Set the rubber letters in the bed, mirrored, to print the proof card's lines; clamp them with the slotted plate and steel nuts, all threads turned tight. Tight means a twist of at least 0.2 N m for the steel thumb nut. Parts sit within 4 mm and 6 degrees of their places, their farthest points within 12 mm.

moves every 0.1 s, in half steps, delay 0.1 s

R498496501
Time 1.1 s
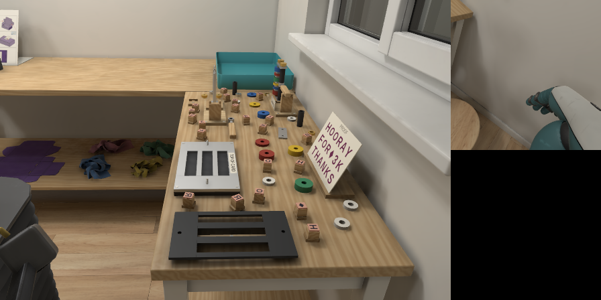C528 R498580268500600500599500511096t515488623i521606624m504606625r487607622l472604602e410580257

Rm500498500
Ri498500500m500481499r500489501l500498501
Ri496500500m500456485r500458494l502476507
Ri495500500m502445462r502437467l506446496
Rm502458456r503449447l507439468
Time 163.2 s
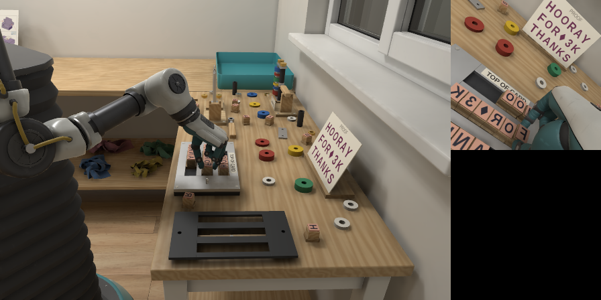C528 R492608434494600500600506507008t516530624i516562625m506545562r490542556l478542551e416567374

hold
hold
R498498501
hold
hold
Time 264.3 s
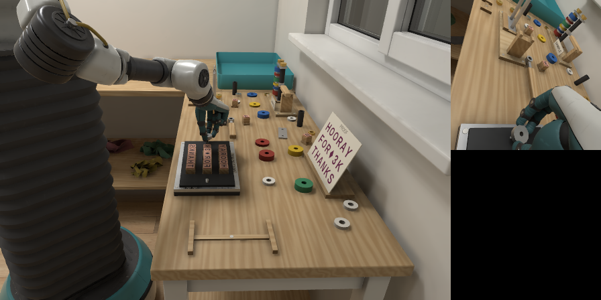C528 R490606473500600500546500589017t515529625i524562626m506560625r490543556l478542551e430530395

R499504502500500500500
R499504504
R499504504
R499504502
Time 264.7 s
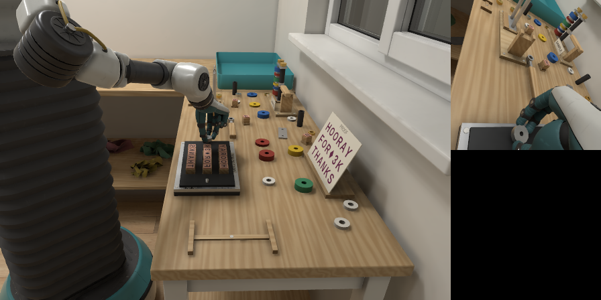C528 R490607473500600500546500589017t515529624i524562626m506560625r490543556l478542551e429532396

R499504502t503512497m500496498
R499498502t503514496i499491497m500495498
R499496502t503515496
Ri498490497
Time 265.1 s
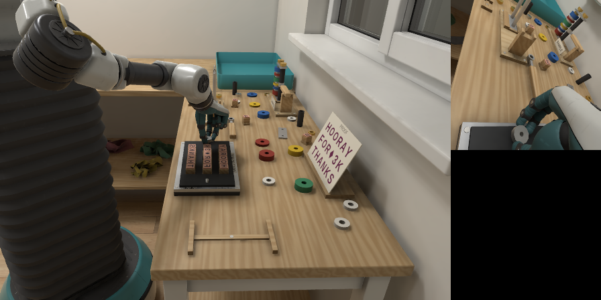C528 R490608473500600500546500589017t515528624i524561625m506559625r490543556l478542551e429533396

hold
hold
hold
R499498504500530500500
R499498502500558500500t502513497i499491498m500498499
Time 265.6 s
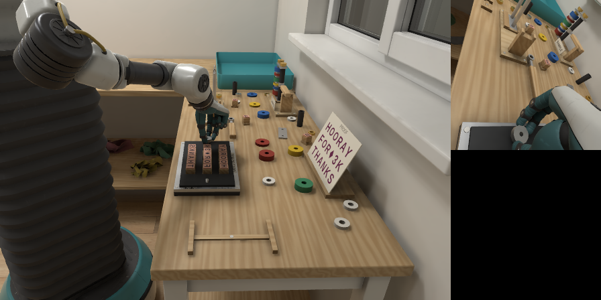C528 R490608473500600500546500589017t515528624i523561626m506559625r490543556l478542551e429532396

R497498503500574500500t502512497i499492498
R499498504498576499500t503514496i499491497
R499498504498576499500t504515496m500496498
R499498504500576500500t505516496i498491497m500495498
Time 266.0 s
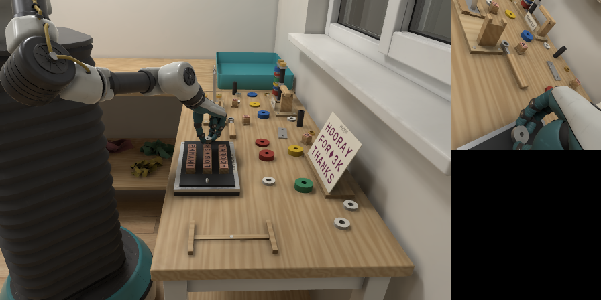C528 R490608473500600500580500560017t513529624i524561626m506560625r490543556l478542551e417544401

R499498504500574500500
R499498504500570500500
R500498506498548499500t506515496i498490497
hold
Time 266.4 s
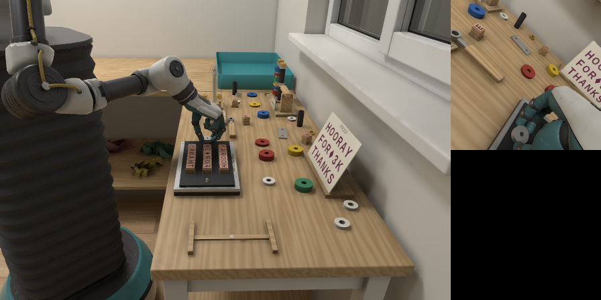C528 R490608473500600501599500513017t513529624i524561626m506560625r490543556l478542551e406558415

R501496504
hold
hold
R500498506t503508498i499495498m500498499
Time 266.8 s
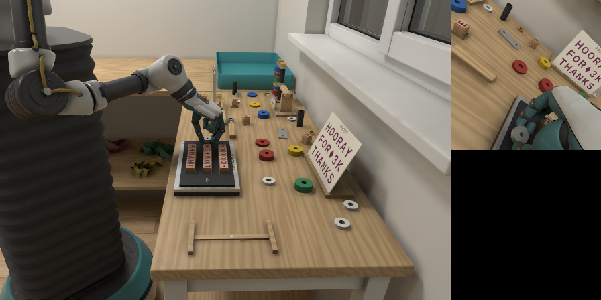C528 R490608473500600500600500504017t514529624i524561626m506559625r490543556l478542551e404560419

Rt499500500i500499500m500501500
Rt500498500i500502500m500502500
Rt500496500i500504500m500504500
Rt501494500i500509500m500509500r500499502l500499501
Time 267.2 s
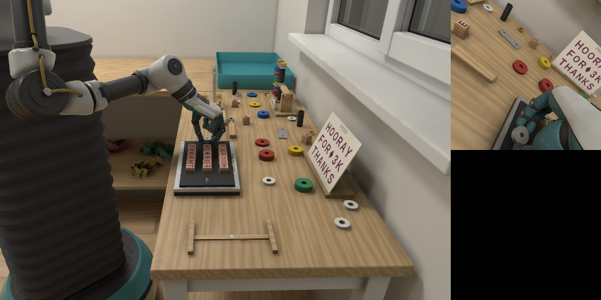C528 R490608473500600500600500504020t513527625i524562626m506561625r490543556l478542551e404560419

Rt502495500i500507500m500509500r500497503l501497503
Rt501500500m500505501r500498506l501498505
Ri500500499m500501500r500499504
R490498491l500500502
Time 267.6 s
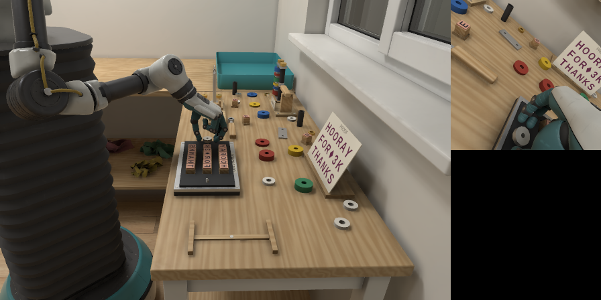C528 R490608473500600500600500505033t515522625i524570626m506570625r490540559l479539554e404560419

R474498474r500500502l500500502
R486498471t500501500
R522498483r500500502
R541500518500500500500i499495500r500500502l500500502
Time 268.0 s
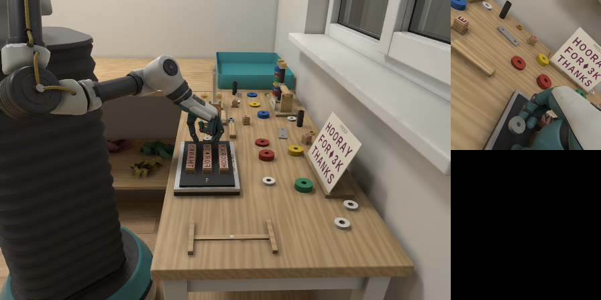C528 R488608469500600500600500505032t515524625i524573626m506569625r490540563l478539557e403557413

R532498561i500498500r500500502
R498498570i500500501r500500502
R465494548t507505500i500501500l501500501
R454496495t506508499r500500501
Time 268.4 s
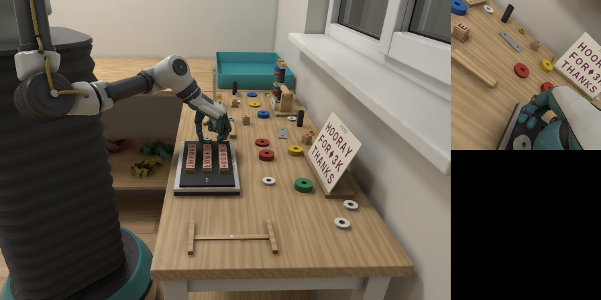C528 R492608476500600500600500505036t511518625i524569625m506569625r490540565l478539559e405563424

R467498442t502502499
R501498432
R533502458t499499500m500493499
R543500508i499494499
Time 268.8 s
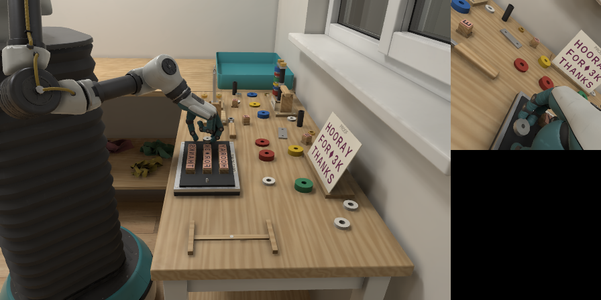C528 R487608471500600500600499505033t516525624i525574626m506571626r490540566l479539559e403557414

R532496561i500498500
R498496572m500501500
R465494550m500501500
R456498495t505507500
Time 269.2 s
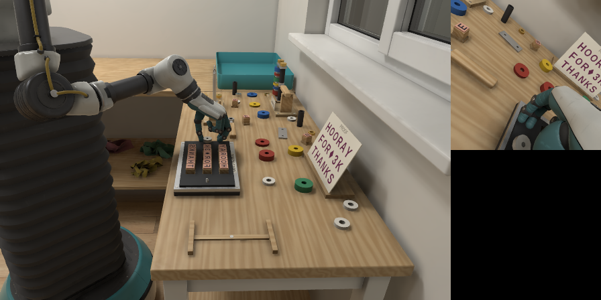C528 R492608476500600500600500505036t511518625i524569625m507569625r490540566l479539559e405563424

R467498442t501502500
R501498432
R533500458m499493498
R543500508i498494499
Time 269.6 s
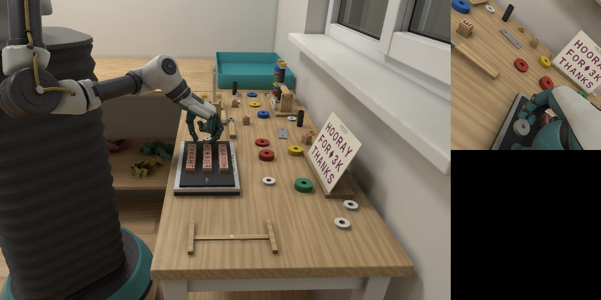C528 R487608471501600500600499505033t515525624i525574626m507572626r490540566l479539559e403558414

R532496561m500499500
R498496572i500500499
R465494548i500501500
R456498495t505507499
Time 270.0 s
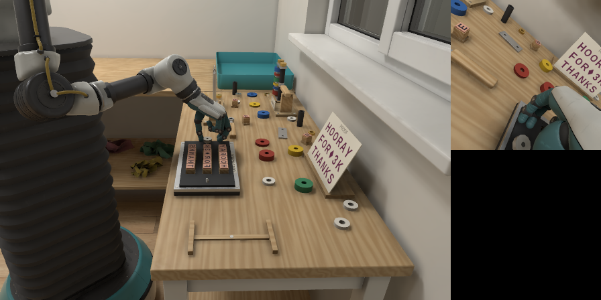C528 R492608476500600500600500505035t511519625i523568625m507569625r490540566l479539559e405563424

R467500442t501502500
R503498434
R534502456t499499500
R543500508i499494499m499497499
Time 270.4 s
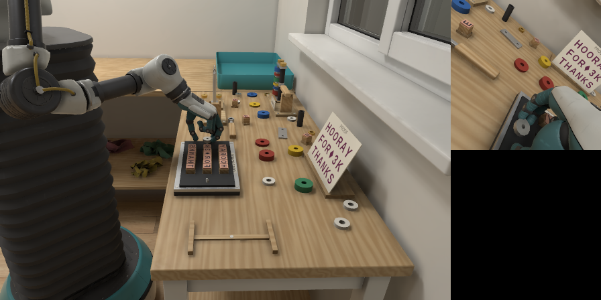C528 R487608471500600500600500505033t516525624i525574626m507572626r490540566l479539559e403558414

R530496561i500498500
R496496572m499500500
R465494548t507506500m500501500
R456498493t505507500
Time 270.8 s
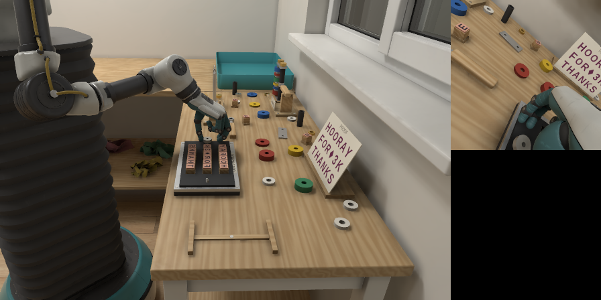C528 R492608477500600500600500505035t511519624i524569626m506569625r490540566l479539559e405563425

R469498443t501502500
R503498434
R533500458t499499500m499493499
R542500506
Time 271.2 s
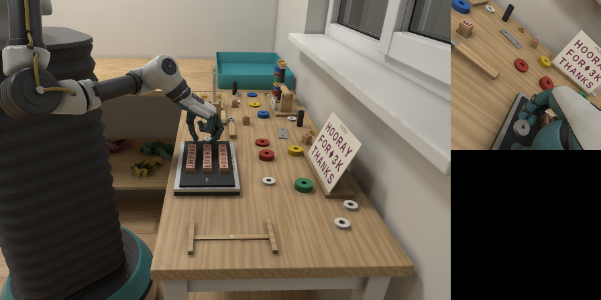C528 R487608471501600500600499505033t516525624i525574626m506572626r490540566l479539559e403558415

R533496560m500499500
R498496572
R465494550t506505500
R456498495t505508500
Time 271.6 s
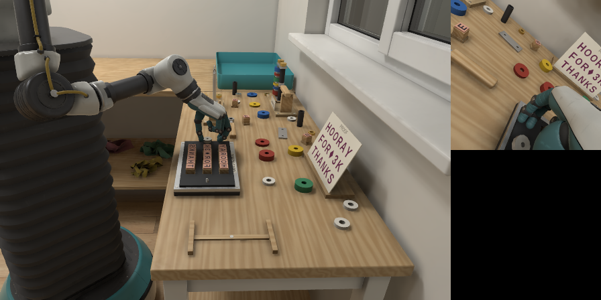C528 R492608476500600500600500505036t511518625i524569626m506569625r490540566l479539559e405563424

R467500442t501502500
R501498432
R533502458
R543500508m500497499
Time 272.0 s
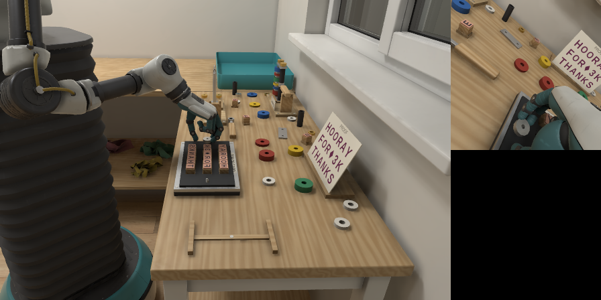C528 R487608471501600500600499505033t515525625i525574626m506572626r490540566l479539559e403558414

R530496561m500499500
R498496572
R465494548t507505500
R456498493t505507499m500501500
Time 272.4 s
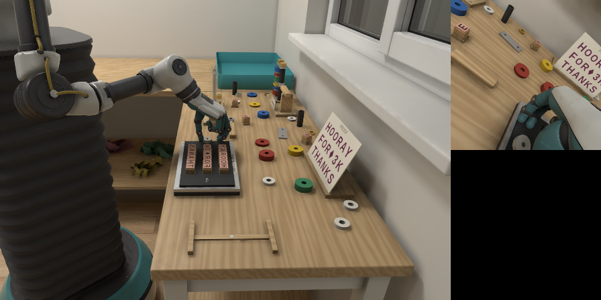C528 R492608477500600500600500505035t512519625i524569626m506569625r490540566l479539559e405563425

R467498440t501502500
R501498432
R533500458t499499500m499493498
R543500508
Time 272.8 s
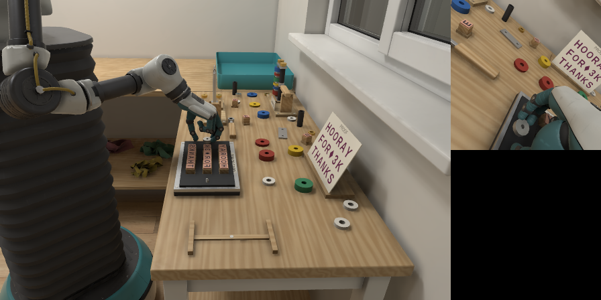C528 R487608471501600500600499505033t516525625i525574626m507572626r490540566l479539559e403558414

R532496561m500499500
R498496572
R465494548t506506500
R454498493t505507500
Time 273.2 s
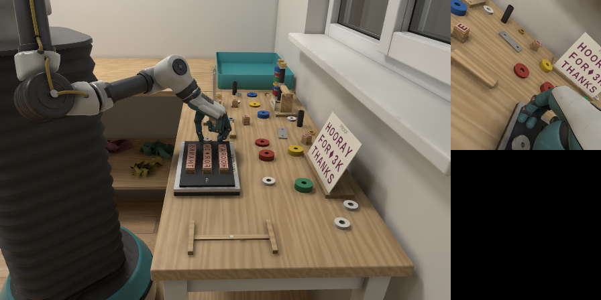C528 R492608477500600500600500505036t511518625i524569626m506569625r490540566l479539559e405563424

R467500442t501502500
R501498434
R533502458m499493498
R544500507
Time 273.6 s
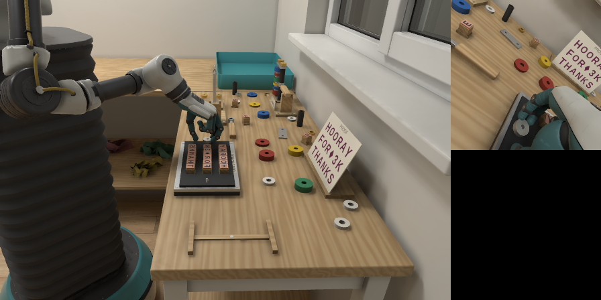C528 R487608471501600500600499505033t515525625i525574626m507572626r490540566l479539559e403558414

R532496561
R498496572m500501500
R465494548
R456498493t505507499
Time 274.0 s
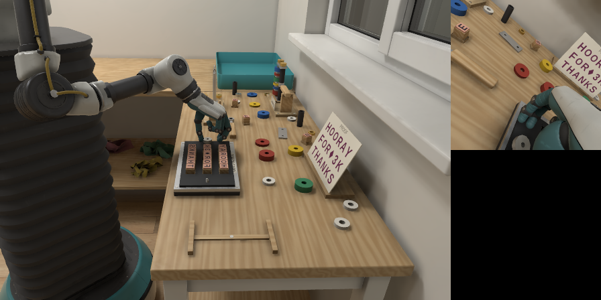C528 R492608477500600500600500505035t511519625i524569626m506569625r490540566l479539559e405563424

R469500443t501502500
R501498432
R533502458t499499500m499494499
R541500508
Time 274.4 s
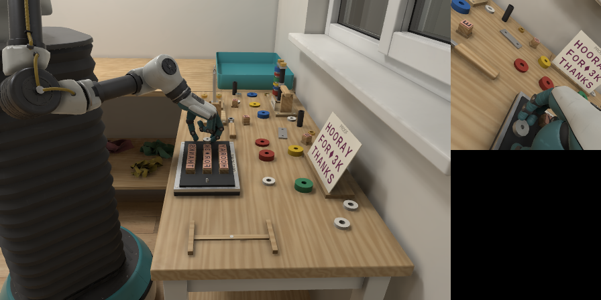C528 R487608471501600500600499505033t515525624i525574626m507572625r490540566l479539559e403558414

R532496561
R512496572
R504494551t506505500
Rt506509499
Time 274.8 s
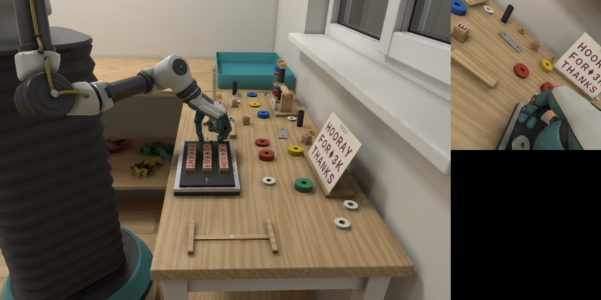C528 R493608477500600500600500505037t511517625i524569626m506569625r490540566l479539559e406563424

Rt502503500
Rt500501500
R500498500
hold
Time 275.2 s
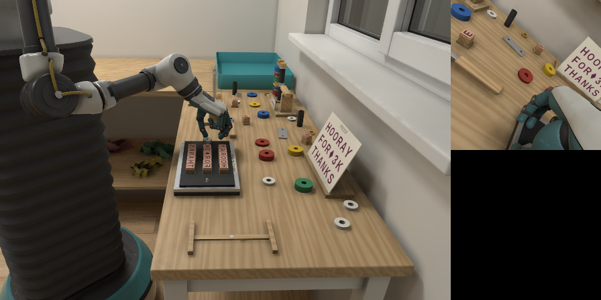C528 R493608479500600500600500505029t516525624i524569626m506569625r490540566l479539559e406564427

R485496502
R460496501
R452498480
R466498444
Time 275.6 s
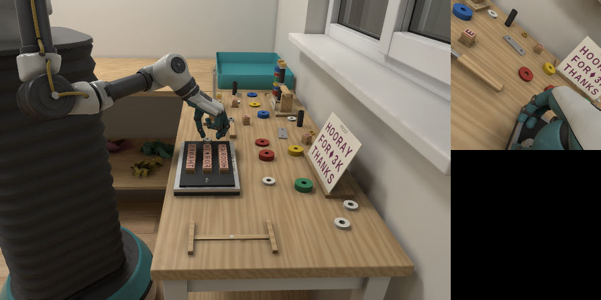C528 R490608478500600500600500505029t515525624i524569626m506569625r490540566l479539559e403564426

R500498435
R533502458
R544504507
R533498560
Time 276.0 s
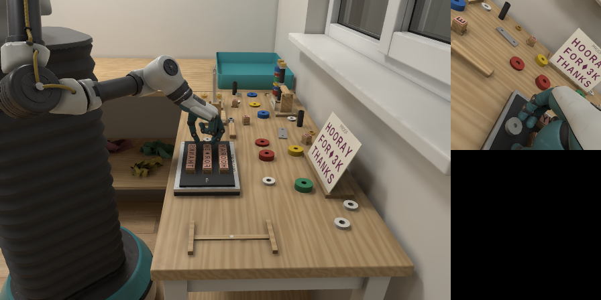C528 R489608468500600500600500505030t515525624i524571626m506570625r490540566l479539559e405556412

R498496572
R465494550t507505500
R456498495t506507500
R469500443t501502500
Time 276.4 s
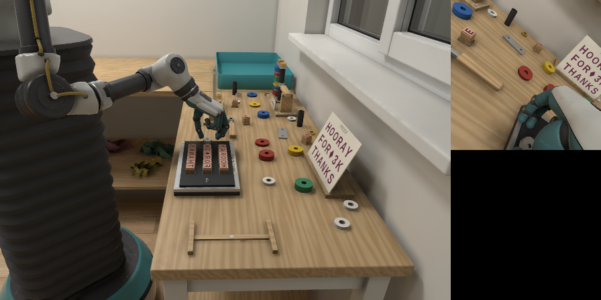C528 R490608478500600500600500505031t514523624i524569626m506569625r490540566l479539559e403564426

R503498434
R533502458t499499500
R542502506
R531496559
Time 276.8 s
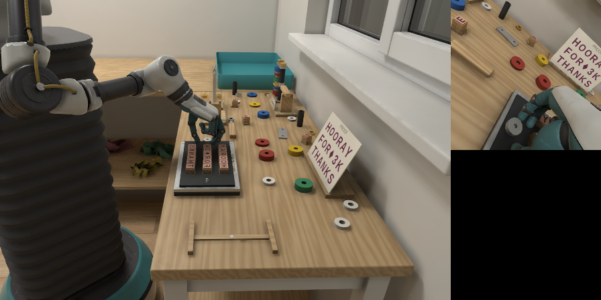C528 R489608469500600500600500505030t515525625i524570626m506570625r490540566l479539559e405556413

R498496572
R465494548t506505500
R456498495t505507499
R469500443t501502500
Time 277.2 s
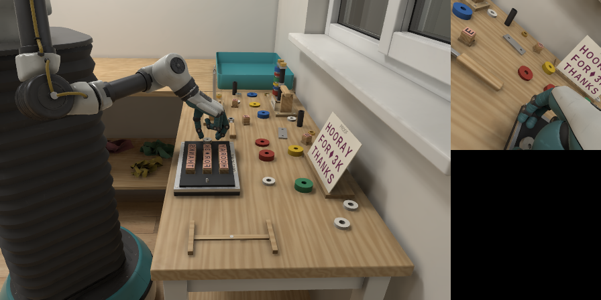C528 R490608478500600500600500505032t514523625i524569626m506569625r490540566l479539559e403564426

R501498434
R532502455
R542504506
R533498560
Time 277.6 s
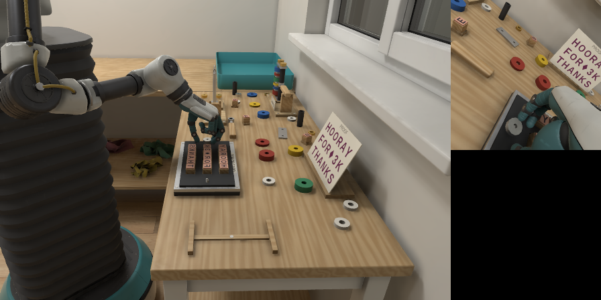C528 R489608469500600500600500505031t515524625i524570626m506570625r490540566l479539559e405556412

R498496572
R465494550
R455496497t507507499
R469498443t502502500
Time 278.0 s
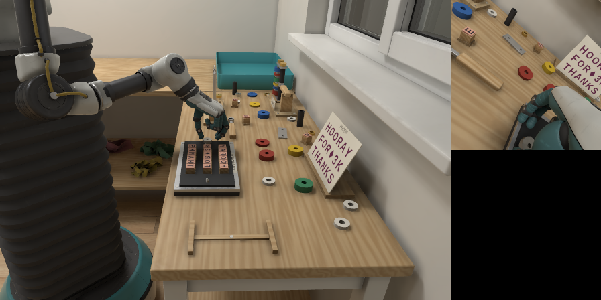C528 R490608478500600500600500505032t514523625i524569626m506569625r490540566l479539559e403564426

R503498432t500501500
R532504455t499500500
R543508504
R535500560
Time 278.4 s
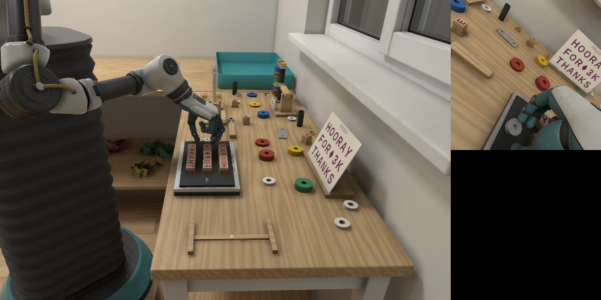C528 R489608469500600500600500505029t515525625i524569625m506570625r490540566l479539559e405556412

R500496573
R465492550t507505500
R454496495t506507499
R467500442t501502500
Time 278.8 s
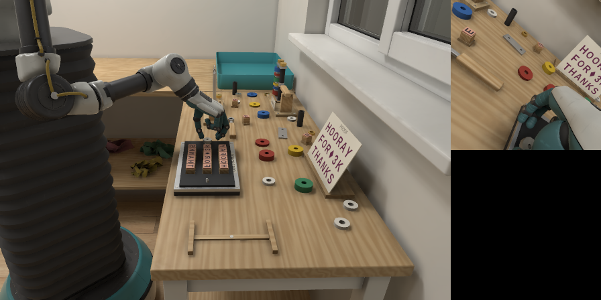C528 R490608478500600500600500505031t514523625i524569626m506569625r490540566l479539559e403564426

R496500443502494501500
R515504484499486502500t499499500
R520510516498476501500
R513508520498468501500
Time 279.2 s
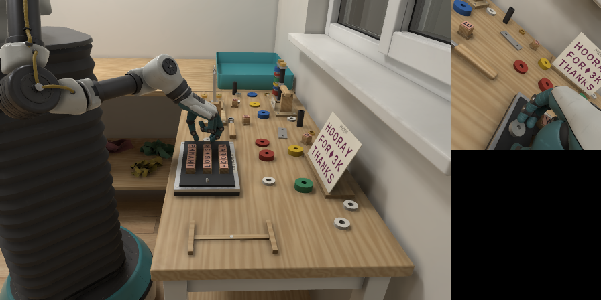C528 R488607471501600501600499510029t515525624i524567625m506570625r490540566l479539559e404557414

R505500512499462502500
R501496504500460500500
R499498502500460500500
R500498500500460500500
